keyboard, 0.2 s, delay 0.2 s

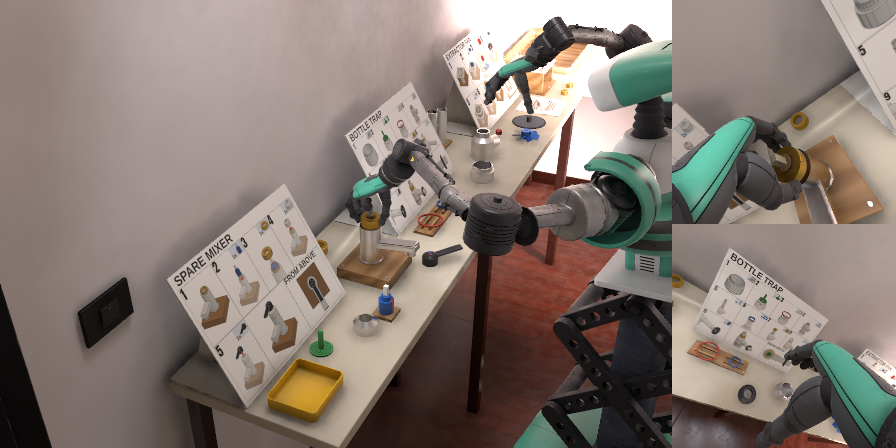R 412 748 1821, 0 100 0, -78 0 62, 96, tips 15 -12 123, 21 106 124, 4 106 125, -13 107 122, -28 104 102. L 51 924 1576, 0 100 0, 90 0 -44, 42, tips 16 -19 124, 25 -76 126, 7 -76 125, -10 -41 57, -22 -41 52. Camera 1071, -2 51 86, 100 3 0

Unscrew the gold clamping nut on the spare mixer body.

L> q24 x15
